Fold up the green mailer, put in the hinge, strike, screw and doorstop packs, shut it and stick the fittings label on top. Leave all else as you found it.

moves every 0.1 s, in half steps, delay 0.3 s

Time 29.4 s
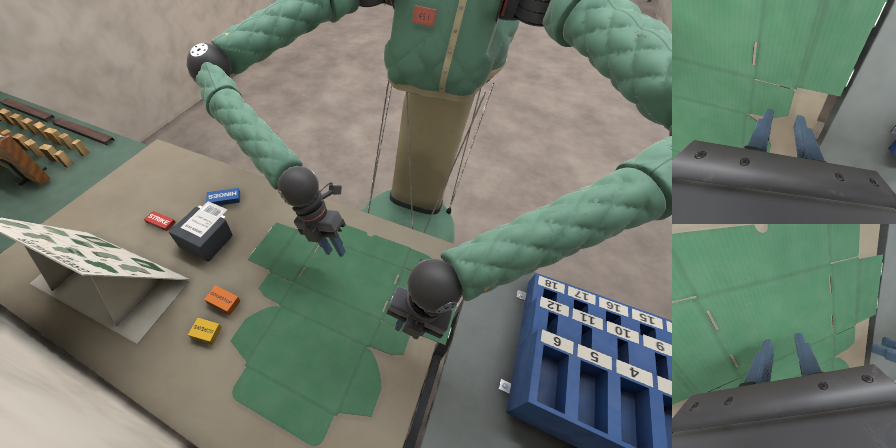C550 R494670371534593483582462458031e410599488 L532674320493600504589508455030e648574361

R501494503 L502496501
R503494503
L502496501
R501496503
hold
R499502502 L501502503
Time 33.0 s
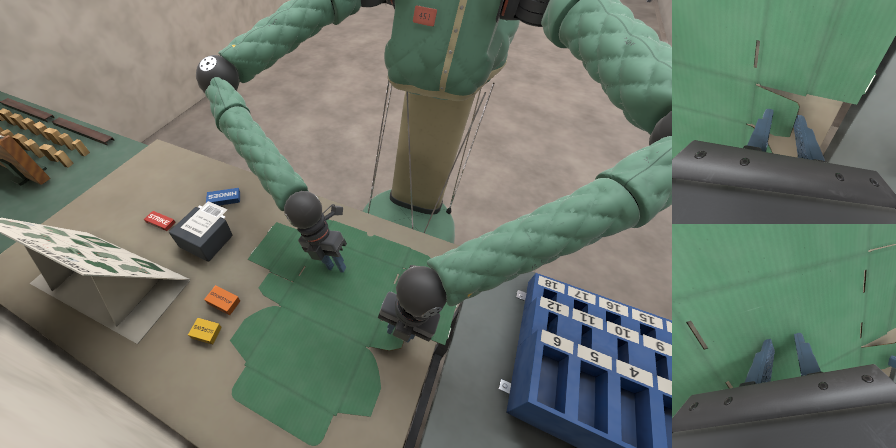C550 R494689371533593483583463458030e414608486 L529683322494600503589507455031e642579361

L493498506516500533500e528544510
L485480509511500524500e513528506
L487468510506500511500e499512502
L480456511504500506500
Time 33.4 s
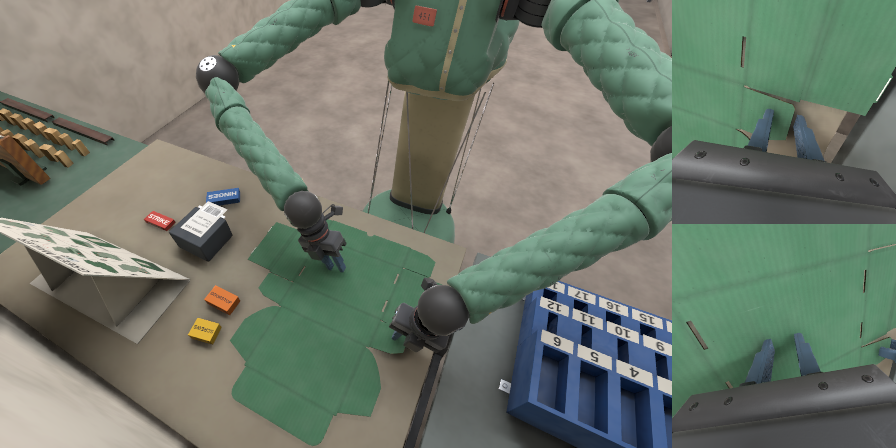C550 R494689371533593483583463458030e413608487 L531690321474596514585529456030e653589364

L471454516504500506500
L460454522503500508500
L451456527503500508500
L443468532502500505500
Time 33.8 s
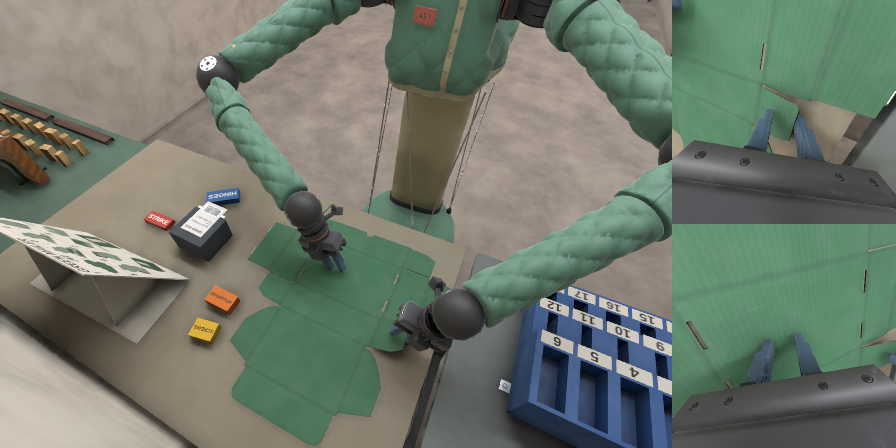C550 R494689371533593483583463458030e413608486 L529684322466592518582538458030e655589364

L434482537e441504494
L431504538499500497500e426504494
L437520534496500494500
L449536528497500492500
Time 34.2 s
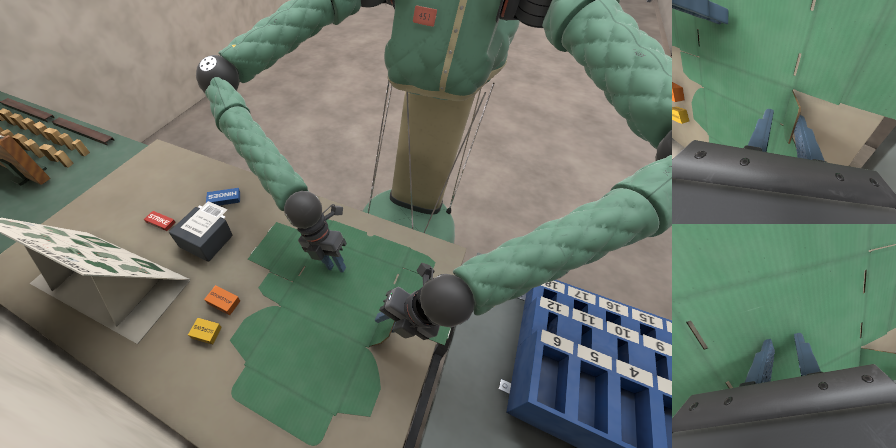C550 R494689371533593483583463458030e414608486 L519676327461590520580543459030e652588363

L463542521495500491500
L476542516495498491500
L487532510496500494500
L496518505497500497500
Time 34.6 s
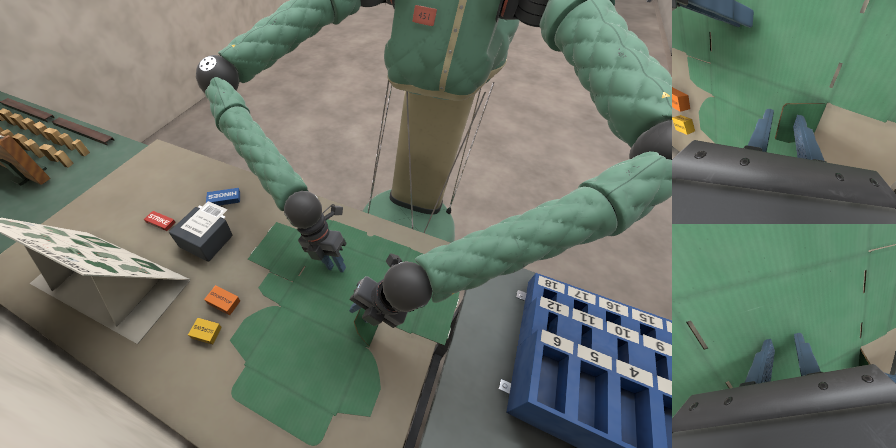C550 R494689371533593483583463458030e414607486 L506680334465592518582540458030e639588362

hold
hold
hold
hold
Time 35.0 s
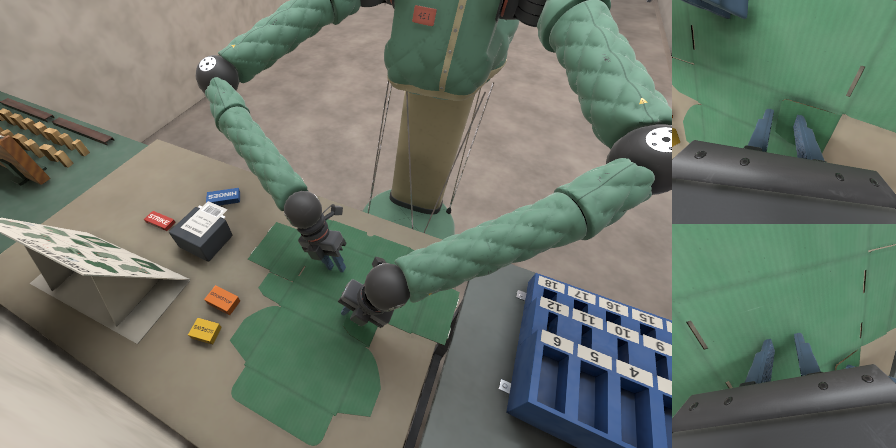C550 R494689371533593483583463458030e414607486 L502687336470594515584534457030e632591363

L509458508e502482496
L522422514e525458493
L543412517500500500500e542460494
L562432523e555468498
L578452525
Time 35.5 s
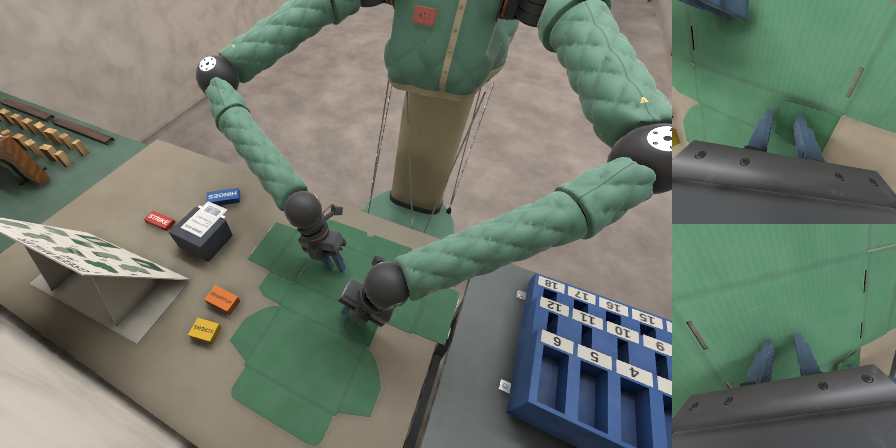C550 R494689371533593483583463458030e414608486 L502685336470594515584534457030e634588362

L589472532499500497500
L587496540499500493500
L585508550496500489500e553488508
L580518557493500486500e541486507
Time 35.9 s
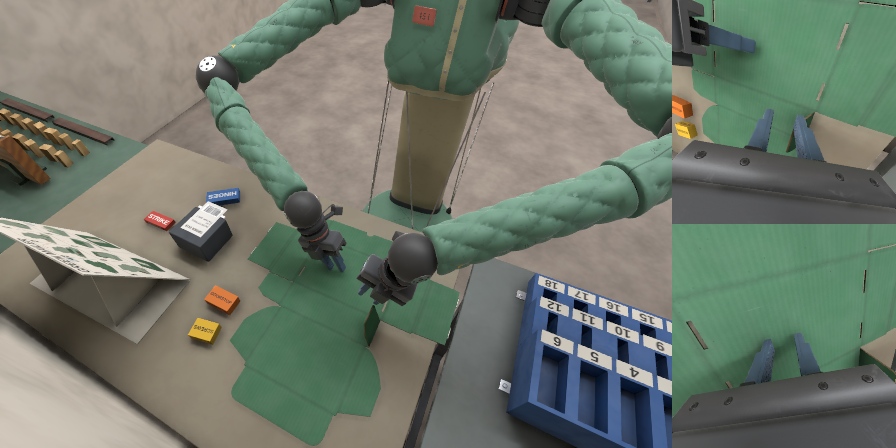C550 R494689371533593483583463458030e414608486 L515669341470594515584534457030e649578362

L577520560494500484500e536490507
L576524561494500484500e532496507
L575524563492500483500e525498507
L572526560492500483500e525502507
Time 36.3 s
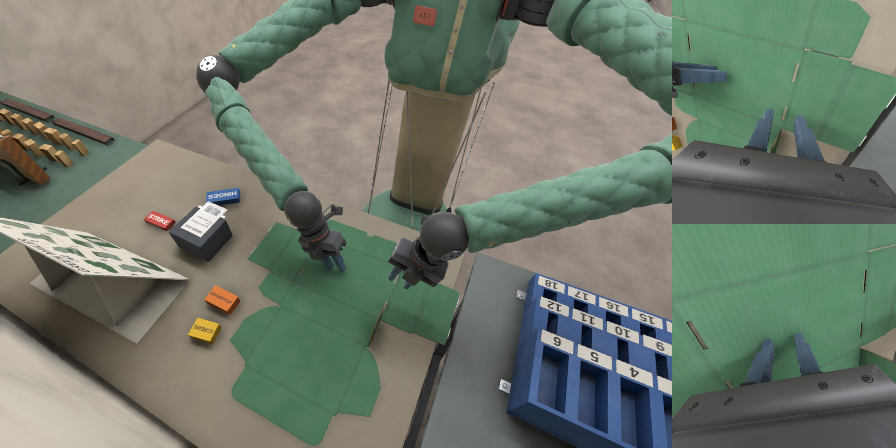C550 R494689371533593483583463458030e414608486 L533671351476596511586527456030e664574364

L569532556494502484500e517506505
L553552543496500489500e507518503
L531570529499500493500e492532499
L513562515e484536497
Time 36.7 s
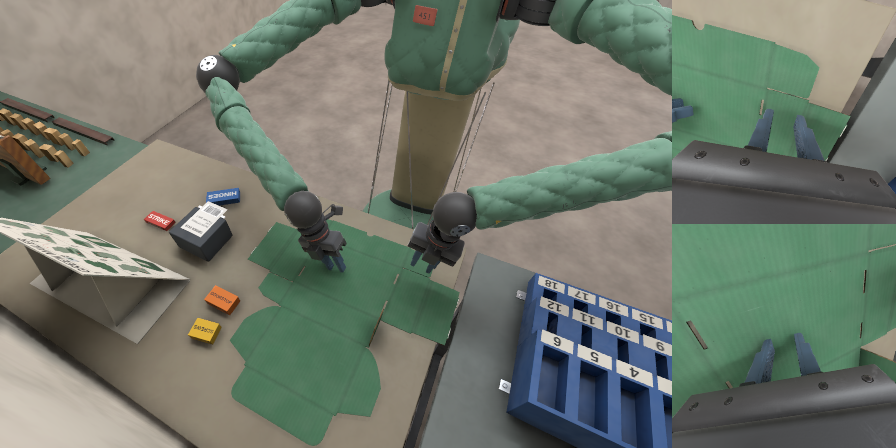C550 R494689371533593483583463458030e414608486 L549677364487599506588514455030e673572366

L503536503e482522496
L499516502
hold
hold
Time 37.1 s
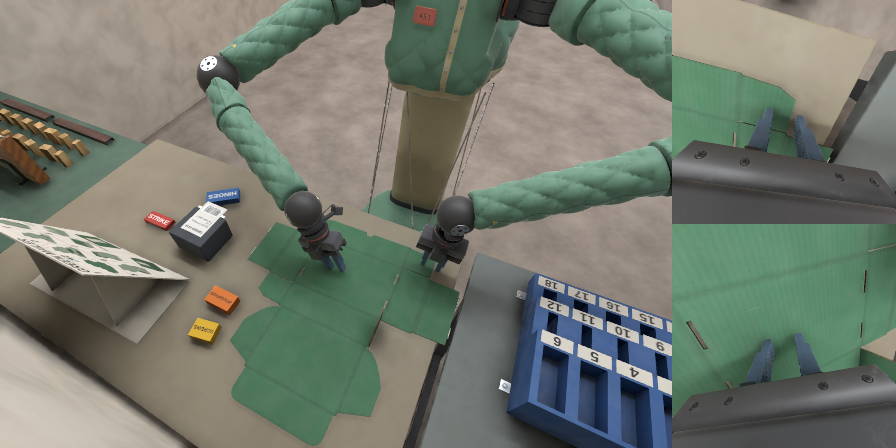C550 R494689371533593483583463458030e414608486 L557689370493600504589508455030e674577367

hold
hold
L491500507
L483500510
L484498506
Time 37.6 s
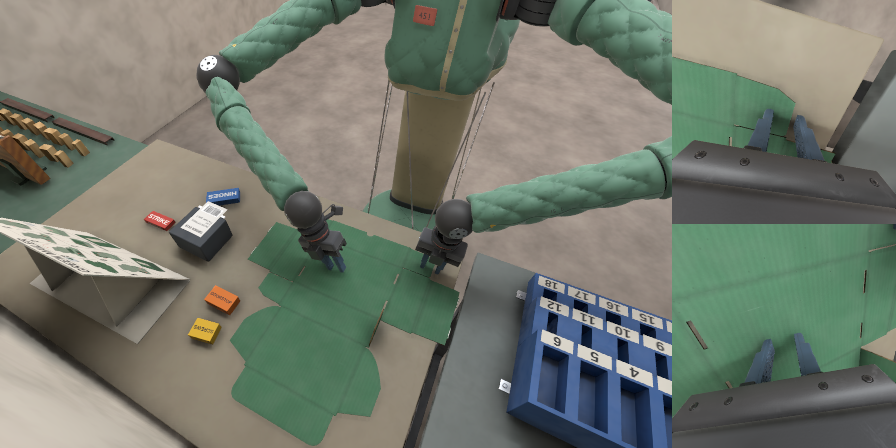C550 R494689371533593483583463458030e414608486 L557691370494600504589507455030e673578367

hold
L494494504
L494490504
L492482503
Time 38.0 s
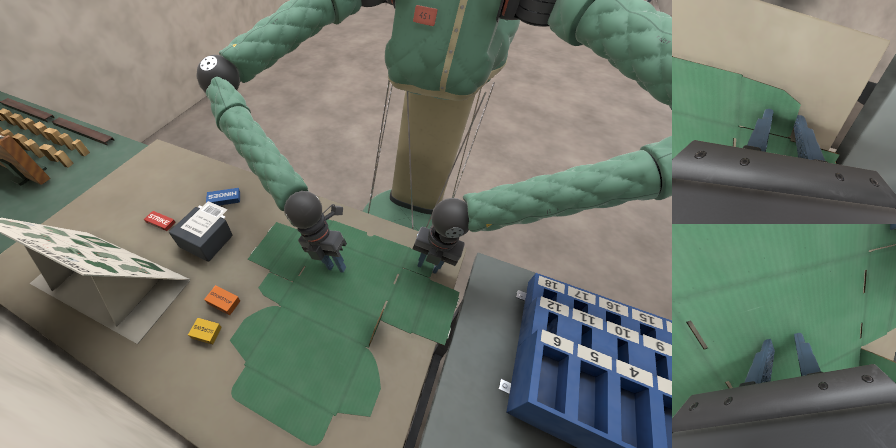C550 R494689371533593483583463458030e414608486 L556691371494600504589507455031e671578366

L491476505
L489470506
L486468507
L483466508
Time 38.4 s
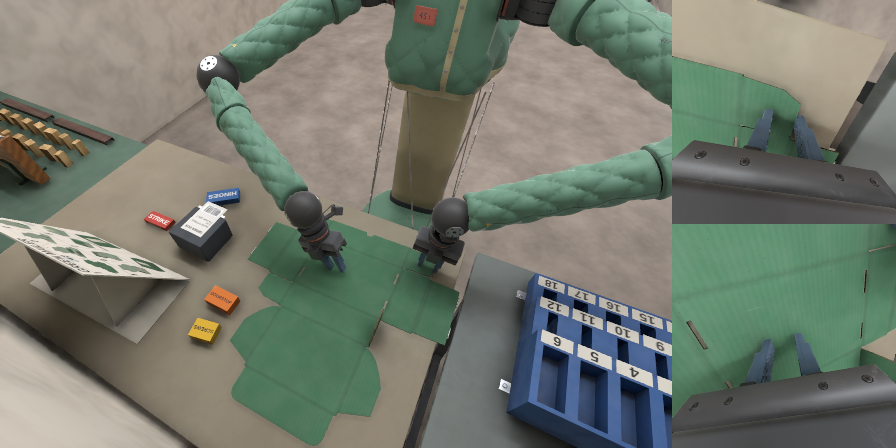C550 R494689371533593483583463458030e414608486 L556689371494600504589507455031e672577366

L483472508
L492494503
L503518499500500504500e502512501
L512534492505500518500e530526511
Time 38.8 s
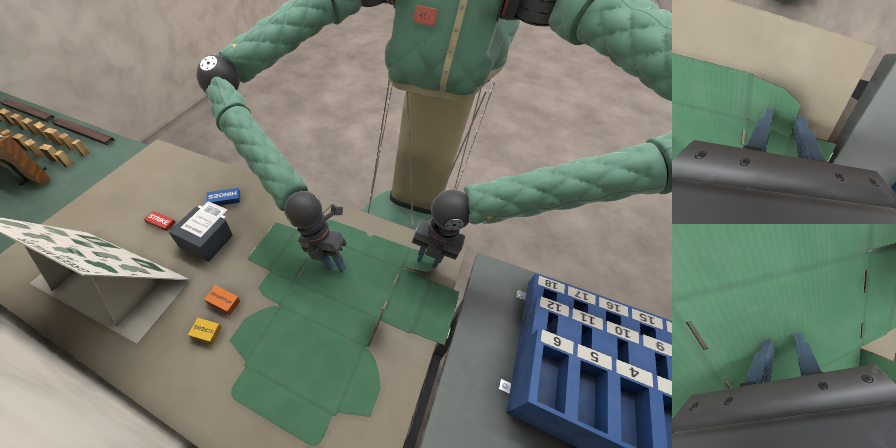C550 R494689371533593483583463458030e414608486 L554684371494600504589507455031e672575366

L515534491513500530500e560538522
L505520498517500536500e561540525
L491498507516500533500
L485480509512500523500
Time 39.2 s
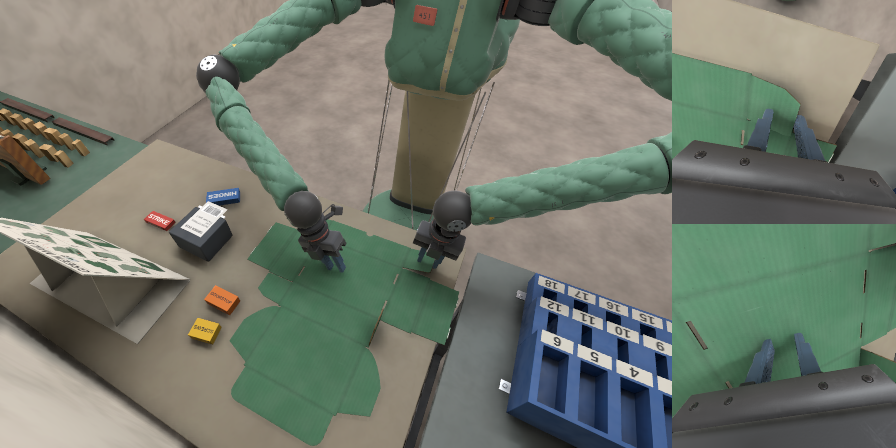C550 R494689371533593483583463458030e414608486 L556688370487599507588515455030e679579368

L487468510506500511500
L479458513503500508500
L470456518503500508500
L462454523505500509500
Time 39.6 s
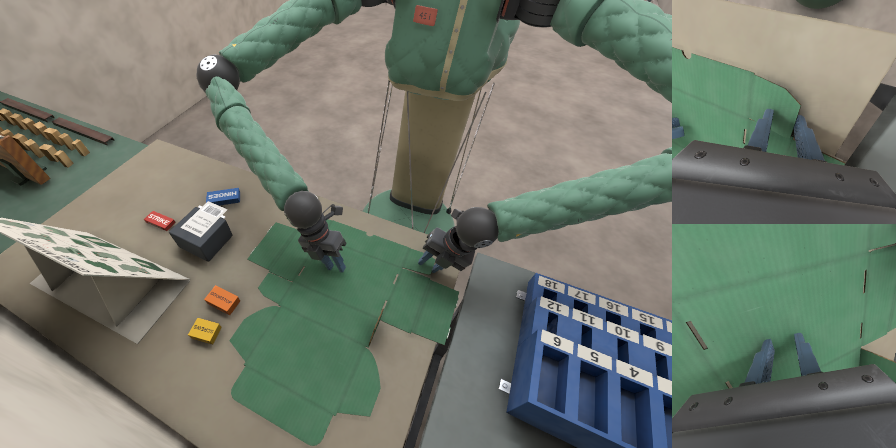C550 R494689371533593483583463458030e414608486 L555687371468593517583536458030e687582372

L452456525505500509500e472496488
L441470531e452500481
L435484535e432504477
L434502537499500497500e423508475
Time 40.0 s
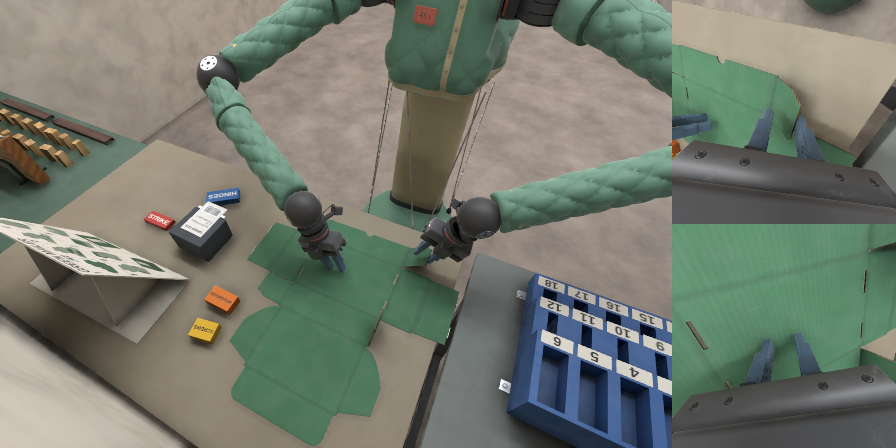C550 R494689371533593483583463458030e414608486 L548678374463591519581542459030e685580371

L437520534496500494500e416516477
L448536530494500493500e421522481
L462544523495500491500e430520485
L477542514497500492500
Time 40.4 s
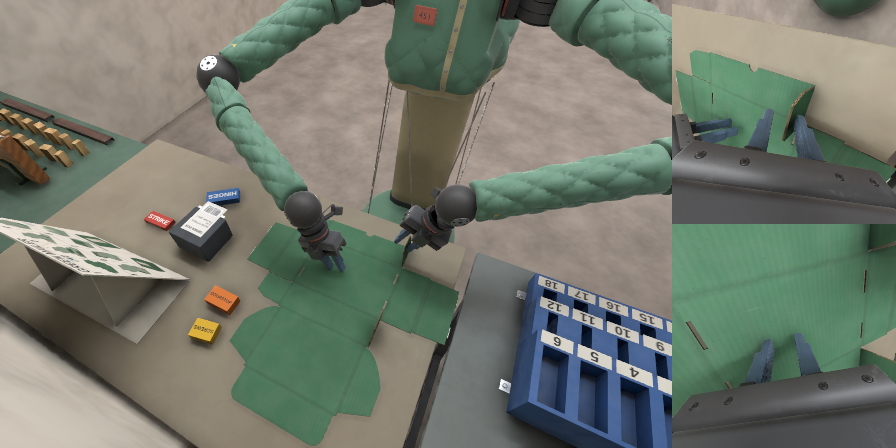C550 R494689371533593483583463458030e414608486 L536676380462591520581543459030e675580367

L487532510496500494500
L496518505497500497500
hold
hold
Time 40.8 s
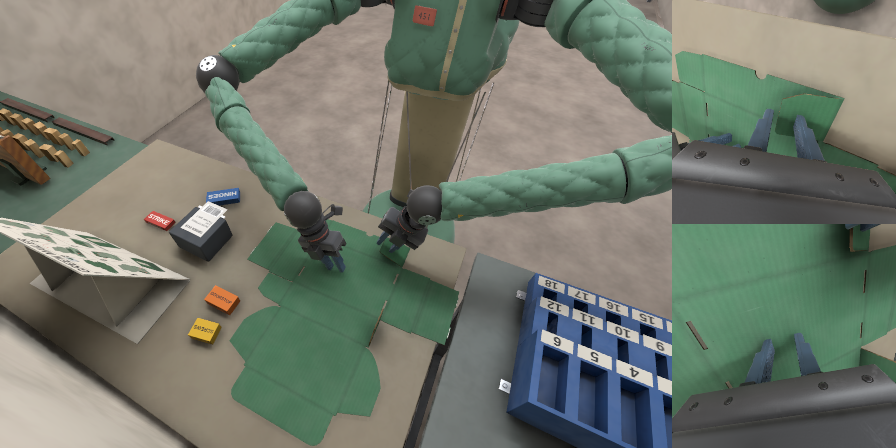C550 R494689371533593483583463458030e414608486 L527685385468593517583536458030e661584364

L501456487
L503416473e510458498
L513412451
L525432432
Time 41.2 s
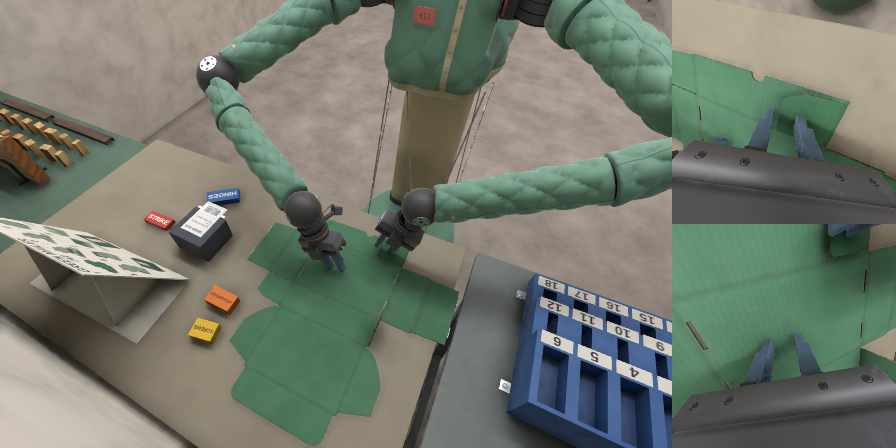C550 R494689371533593483583463458030e414608486 L527687385470594516584534457030e659583364

L539456416499500497500
L547480412498500495500e522488505
L557502414494500489500e520490504
L568516418491500485500e514496504
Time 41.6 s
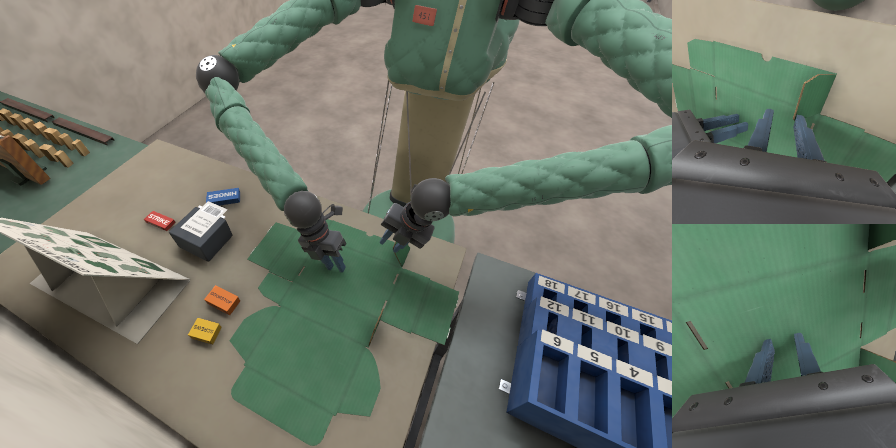C550 R494689371533593483583463458030e414608486 L530670373469594515584534457030e667575365

L572524425490500483500e512498503
L575528428490500483500e510496502
L574530430491500481500
L570534430491500481500
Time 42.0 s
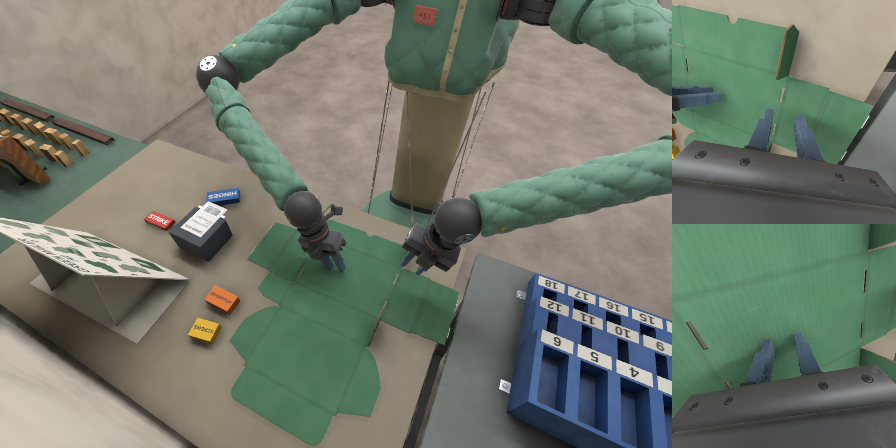C550 R494689371533593483583463458030e414607486 L542671356476596512586527456030e672573366

L554554447493500486500
L534574471495500491500e476532496
L516564487e470530494
L502538496
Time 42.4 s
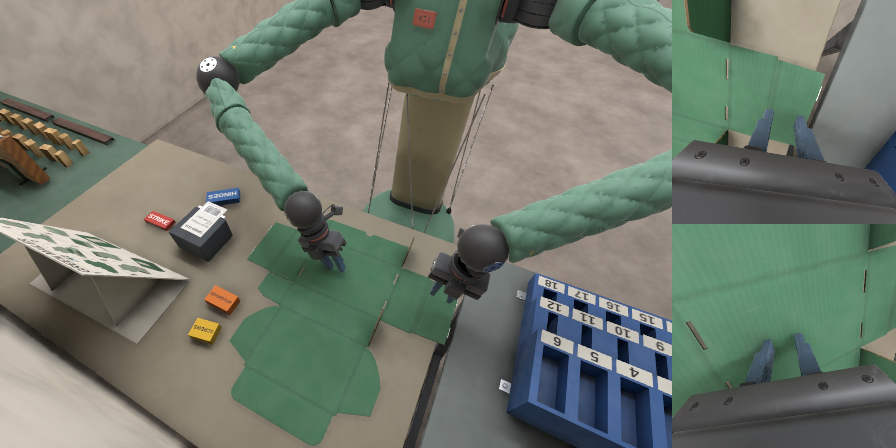C550 R494689371533593483583463458030e413608486 L558678340489599506588512455030e676572367

L498520504
hold
hold
hold
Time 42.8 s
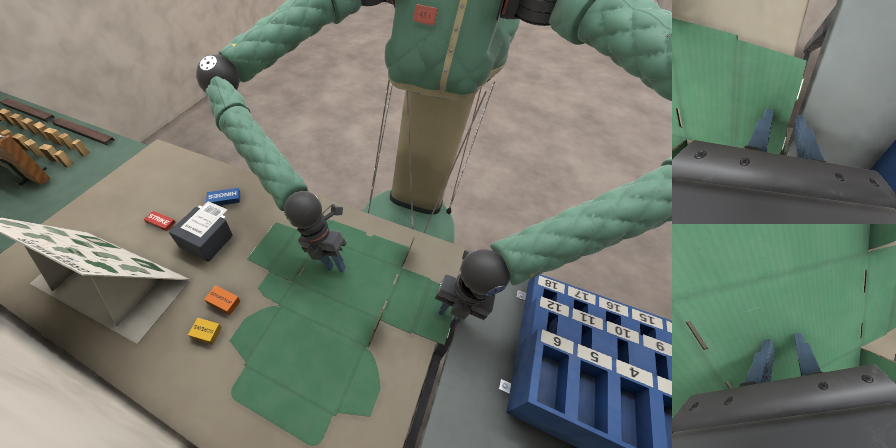C550 R494689371533593483583463458030e414607486 L562691336493600504589508455030e674577367

hold
L489500506
L481500509
L483498508
hold
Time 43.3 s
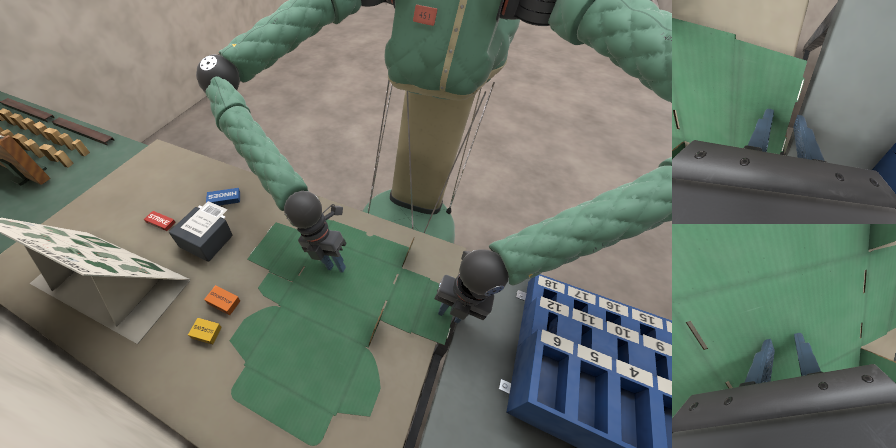C550 R494689371533593483583463458030e414607486 L562691336494600503589507455030e673577366

L493494506
L493488506
L493480506
L491470507
L484458511
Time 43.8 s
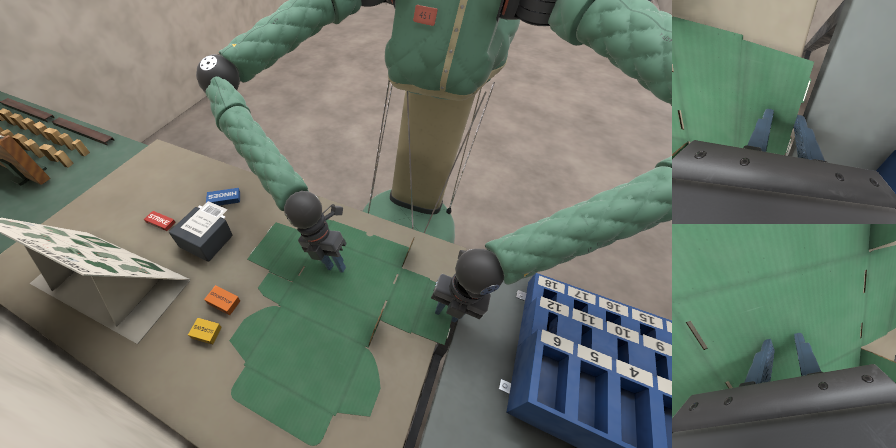C550 R494689371533593483583463458030e414607486 L561691336494600503589507455031e672577366

L477448514e483484495
L463442521e477476492
L457450523
L487494510
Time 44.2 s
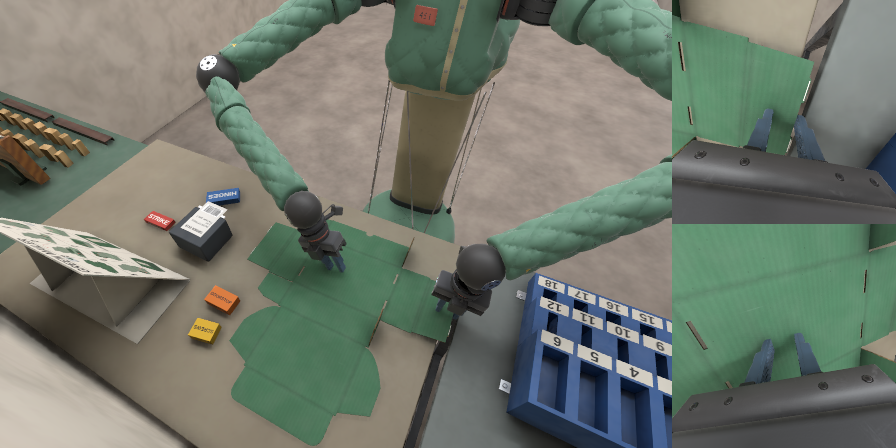C550 R494689371533593483583463458030e414607486 L560685337494600503589507455031e673573366

L518538493502500505500
L538566484508500517500
L532562488515500531500
L510536498517500536500e544552519
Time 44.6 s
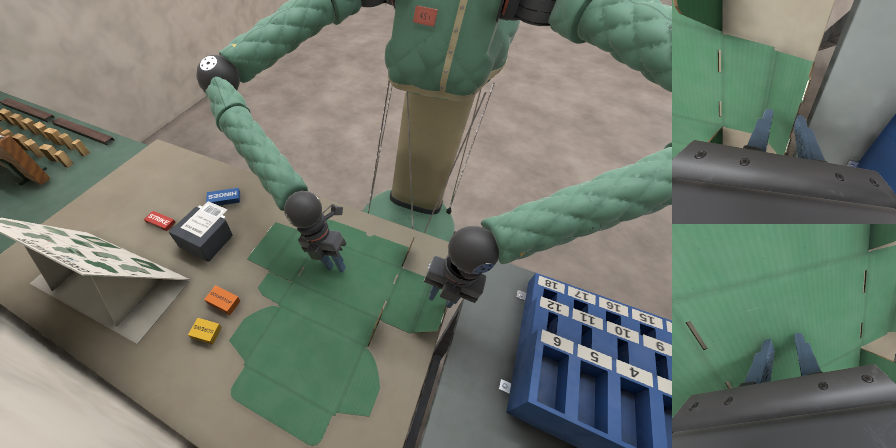C550 R494689371533593483583463458030e414608486 L555678339495600503589506455031e671570365

L491504507516500533500
L484476511512500523500
L487460510506500511500
L482450512
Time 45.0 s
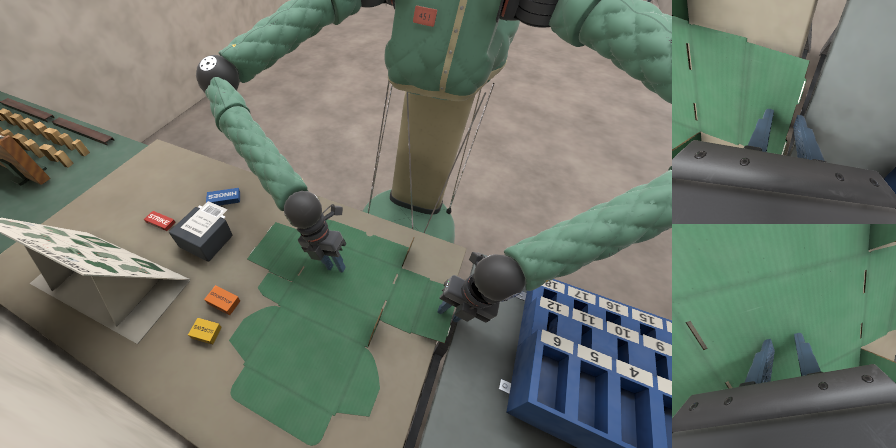C550 R494689371533593483583463458030e413608486 L561690336477597512586526456030e681581369

L476448516
L465454520499500497500e469482486
L455460524496500494500e452480481
L449464528494500489500e436478477
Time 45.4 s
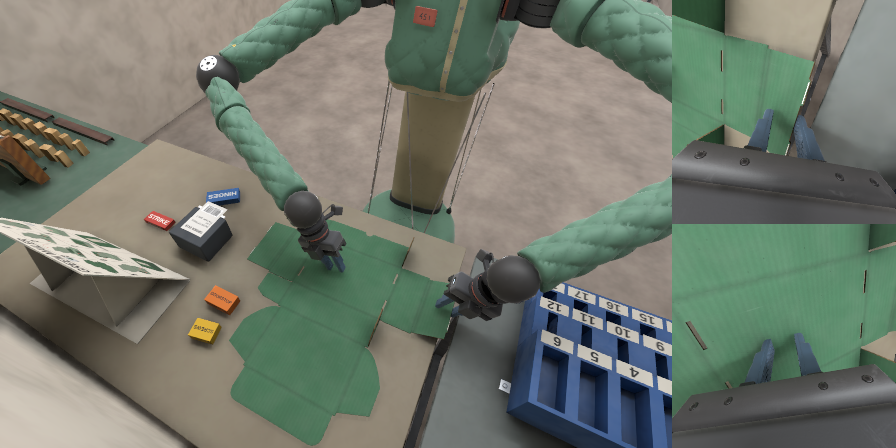C550 R494689371533593483583463458030e413608486 L558682338467593517583537458030e685580371

L444468532493500486500e428480475
L440462533494500489500e435480478
L434450537e436484481
L425450542e434484482
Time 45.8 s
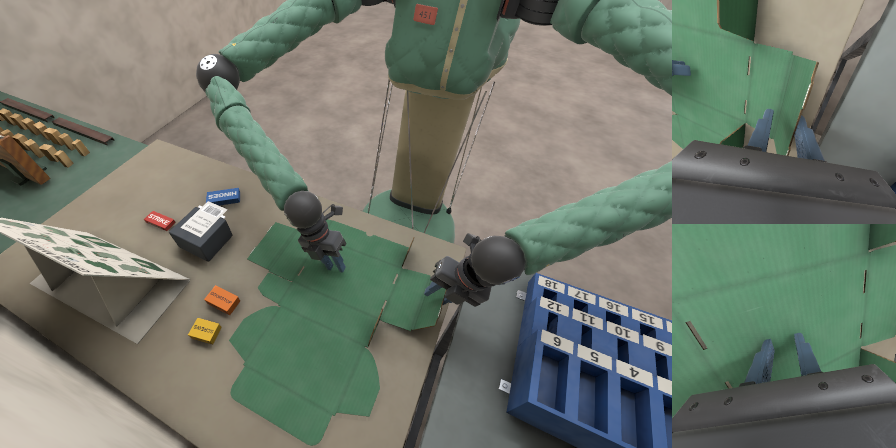C550 R494689371533593483583463458030e414607486 L550675342471595515584532457030e679576368

L417460545e423488482
L409480548e416504483
L409500548e411514485
L415522546e407522488
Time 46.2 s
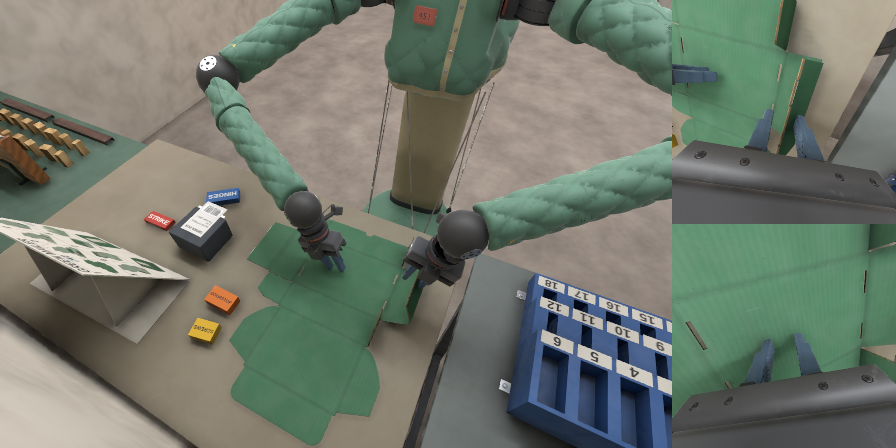C550 R494689371533593483583463458030e414608486 L536666349476596512586527456030e667570365

L425534542e416528492
L457524525e447526497
Le478516499
hold
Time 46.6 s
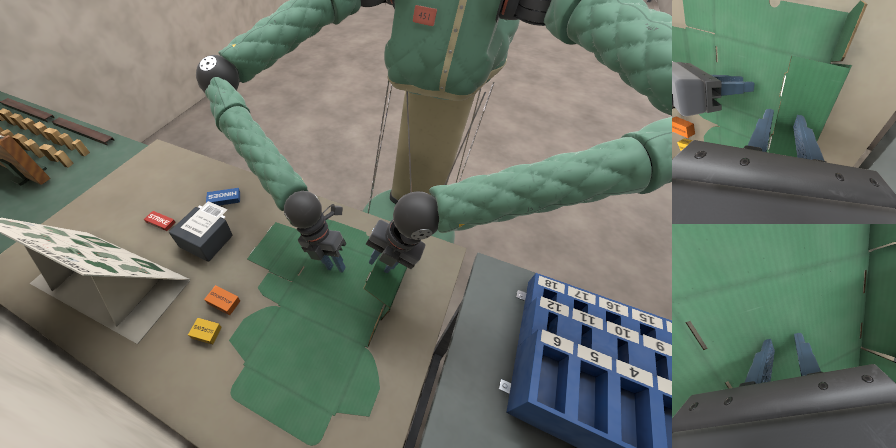C550 R494689371533593483583463458030e414607486 L515667359476596512586527456030e646572361

hold
hold
L504464500
L507426499e509470500
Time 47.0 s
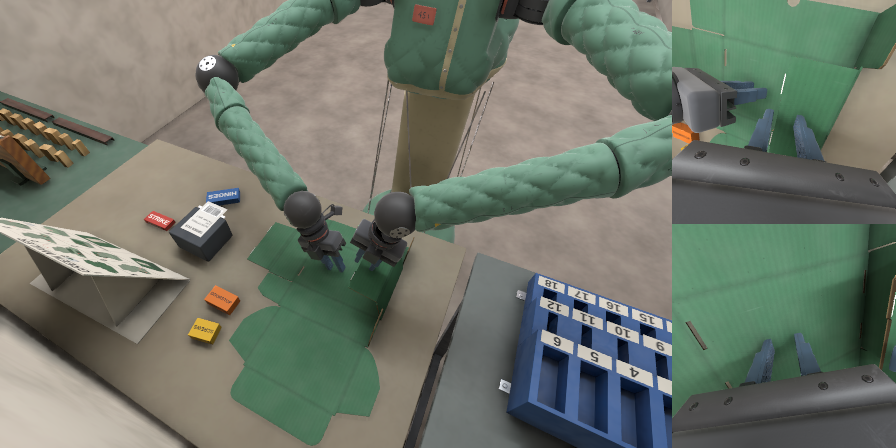C550 R494689371533593483583463458030e414607486 L511668361476596512586527456030e644573361

L510404498e513460499
Re509518493 L506418496502500501500e508470501
L485476489505500509500e490508498
R503508503 L465544485509500515500
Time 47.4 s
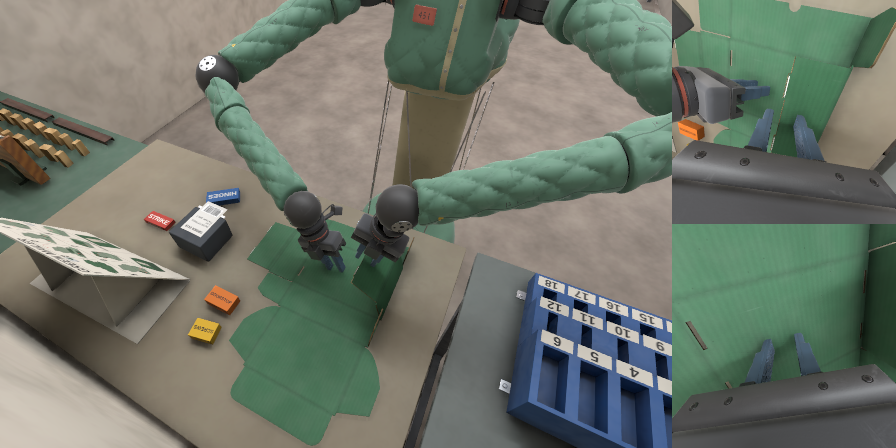C550 R494689371533593483583463458030e414607486 L512661361476596512586527456030e646569361

R487478505 L461578483508500517500
R467448505500500500500 L470584485507500514500
R441434500502500505500 L481584494502500510500e472568503
R426448499505500509500 L494584504500498504500e474556504
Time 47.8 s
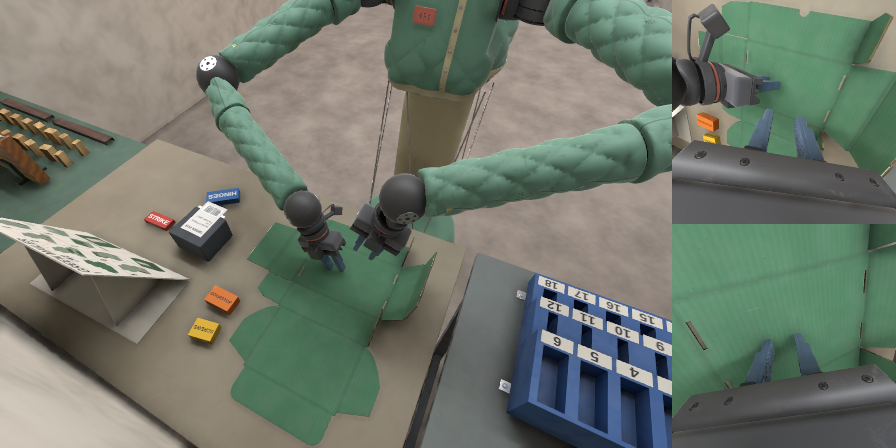C550 R494689371533593482583463458030e413608486 L509656359471594516584533457030e647569361

R416470492507500514500 L500586504e473558506
R408492486508500517500 L502584501e471560507
R406500481510500517500 L503566499
R405504483512500518500 L502542501
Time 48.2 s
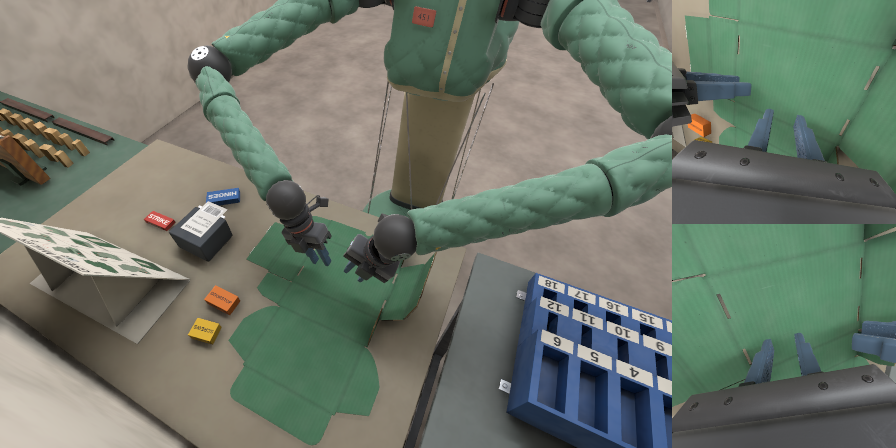C550 R482679370530594484584466457031e409601490 L504675356464591519582541459030e643582362

R407504483509500519500 L502520501
R411510485507500518500 L501516503
R432538490507500514500 L501518503
R460560491505500509500
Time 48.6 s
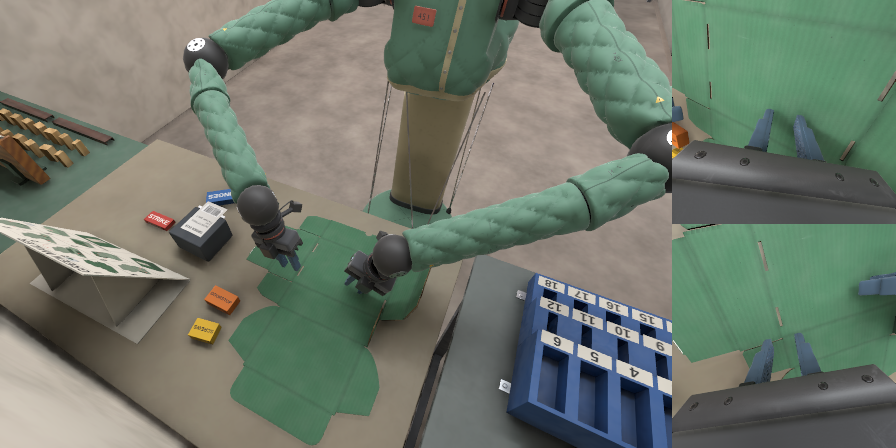C550 R459678366516598492588482455031e409594487 L504689356464591519582541459029e641590363

R485560495502500505500 L501516503
R496538500
R500514500
hold
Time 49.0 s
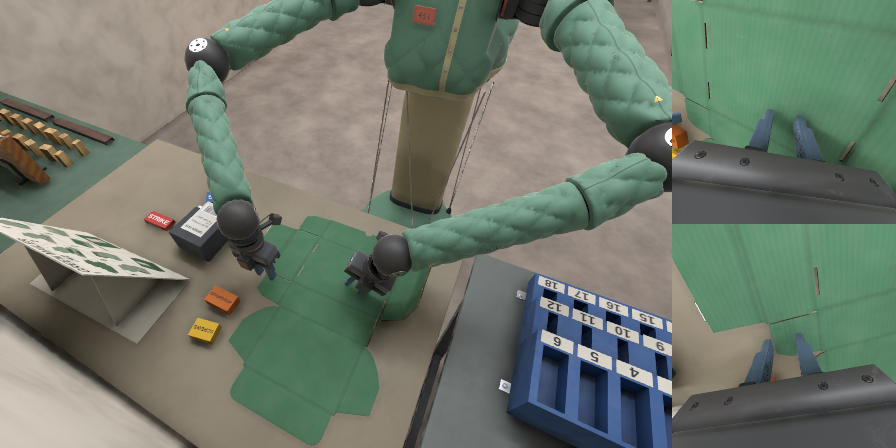C550 R447686364508600496589491455031e411596484 L504689356464592518582540459029e640590363

hold
hold
hold
R508500497
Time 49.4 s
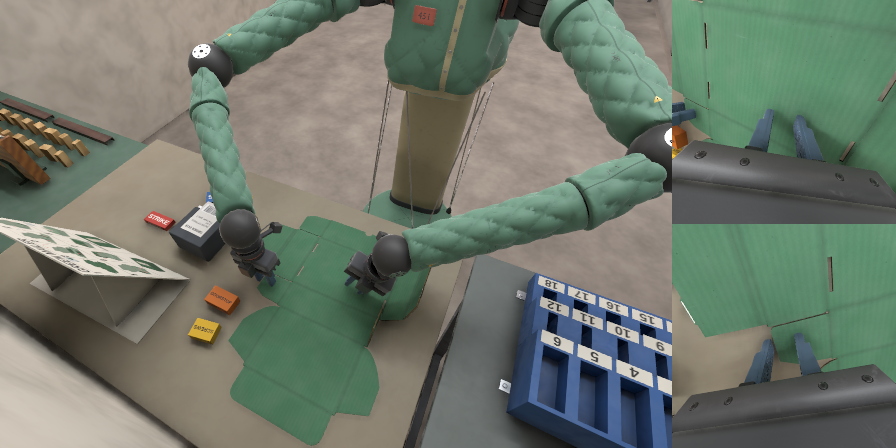C550 R446691364507600496589492454031e412599484 L504689356464592518582540459029e640590363

R511498494
hold
R506496496
R505492498
R505488498
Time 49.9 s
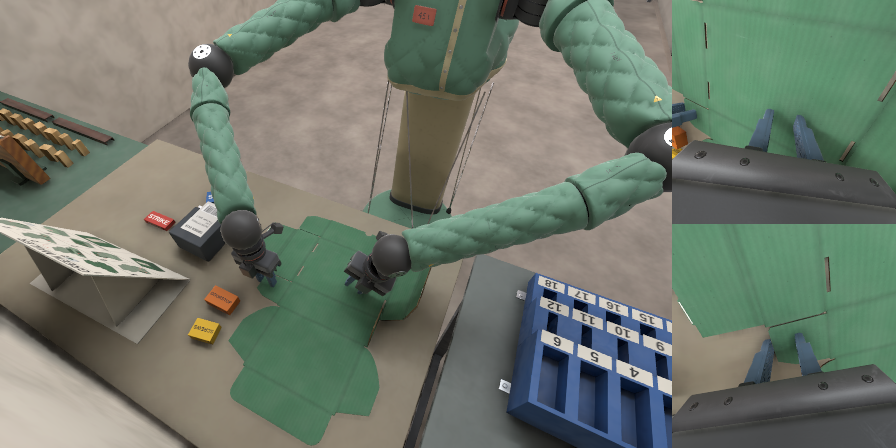C550 R446691363507600497589493454031e413599483 L504689356465592518582540459029e640590363

R507482499
R507476499
R510472498
R512468497
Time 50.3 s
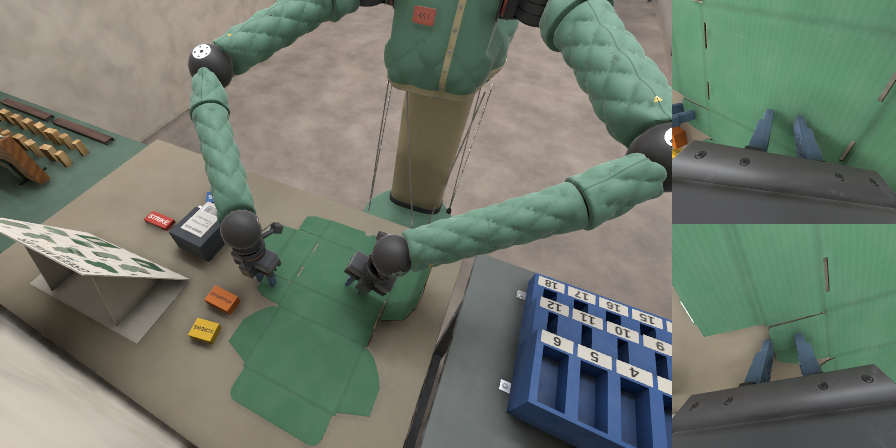C550 R447690363507600497589493454031e413598483 L504689356465592518582540459029e640590363

R516466494
R516470494
R510494498
R498520506497498497500
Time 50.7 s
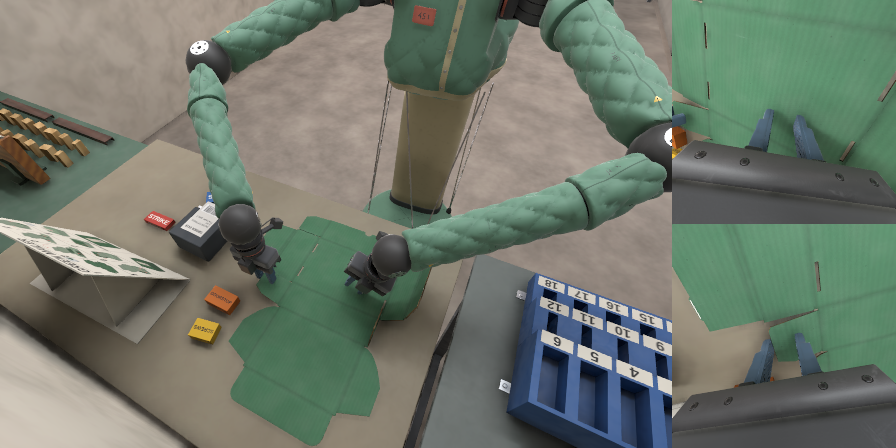C550 R448684362507600497589493454031e412595483 L504689356465592518582540459029e640590363

R487536510492498483500
R484536511486500472500
R494520504482500466500e493544536
R511498496482500466500e499536523
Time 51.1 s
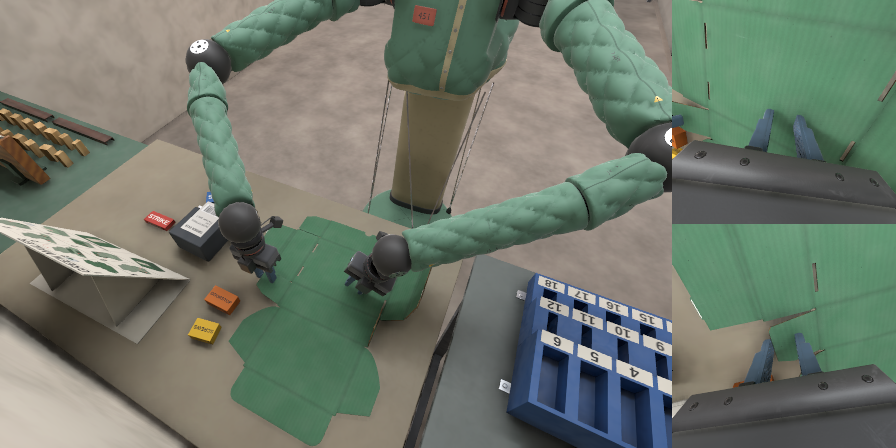C550 R447685363508600495589490455031e412596483 L504689356464592518582540459029e640590363

R515480496488500477500
R515468496493500491500
R521458492496500494500
R530454487497500492500
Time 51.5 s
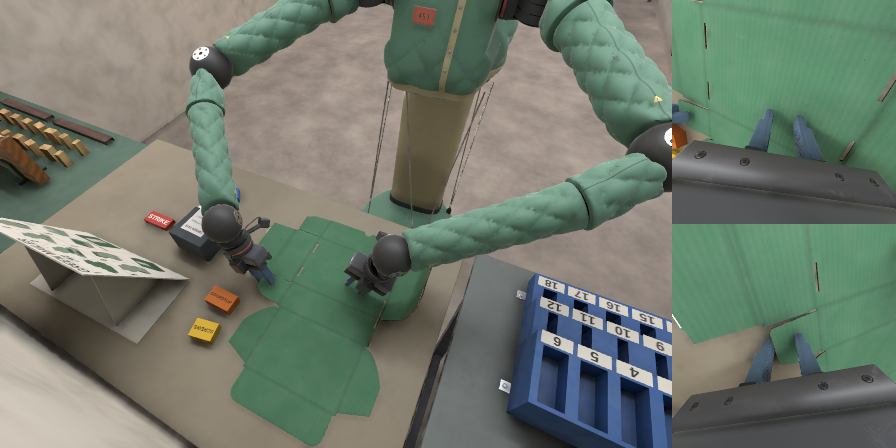C550 R447689363532594484584465458031e409603492 L504689356465592518582540459029e641590363

R541454481497500492500
R552458477497500492500
R560466472
R566482468
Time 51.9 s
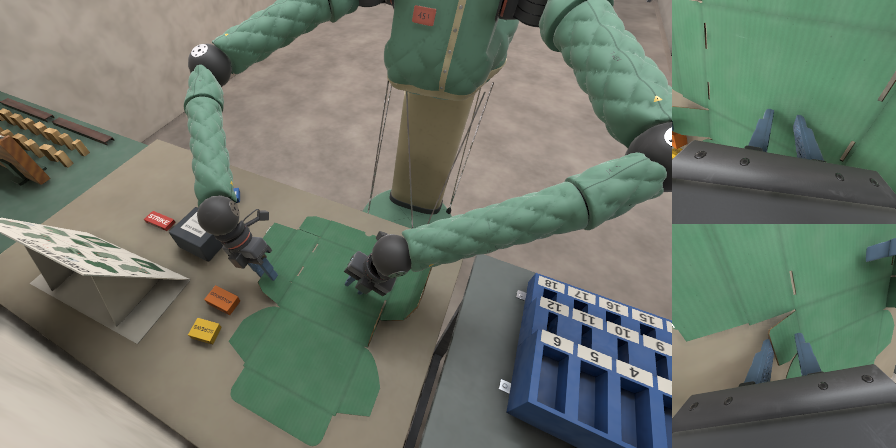C550 R452679360537591481581458459031e408602493 L504689356465592518582540459029e640590363

R567502466501500503500
R564522469502500505500
R555536474503500508500
R543544482505500509500
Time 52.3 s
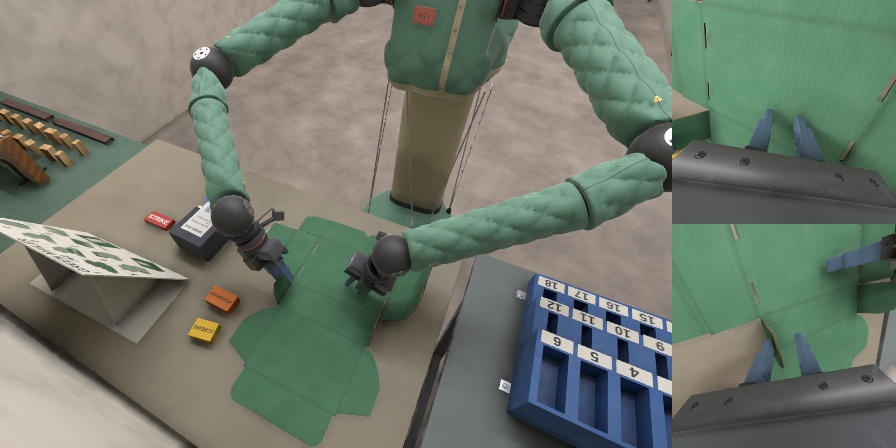C550 R464675354539590480580457459031e411602488 L504689356465592518582540459029e640590363

R526542490505500509500e534512456
R515532496503500508500
R507516499
hold
